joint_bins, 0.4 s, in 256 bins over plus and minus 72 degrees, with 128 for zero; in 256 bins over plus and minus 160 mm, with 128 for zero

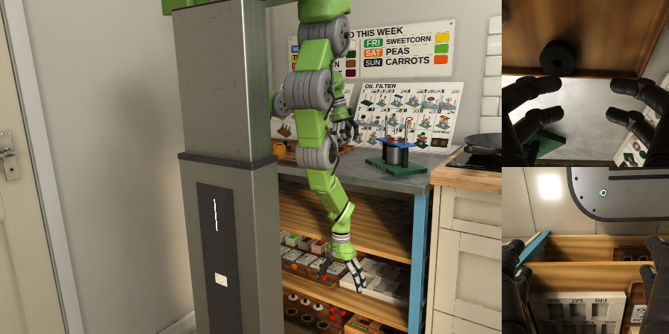R joints -8 -39 42 43 14 -53 -68, 211 -181 514, 0 0 -100, 0 100 0, 126, tips 18 -74 147, 18 74 147, -18 74 147, -18 -74 147. L joints -16 29 28 51 62 -129 -114, 605 -14 905, 0 -26 -97, 100 0 -1, 46, tips 18 31 130, 18 -31 131, -18 -31 131, -18 31 131. Torso joints 715. Base. Camera -904 -747 1247, 74 62 -25, 63 -77 -6

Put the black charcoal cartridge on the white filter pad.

127 127 128 129 128 129 129 255 128 128 128 128 128 128 128 128 128 128 128 128 128 125 130 130 129 126 130 93 128 128 128 128 128 128 128 128 128 128 128 128 128 113 135 127
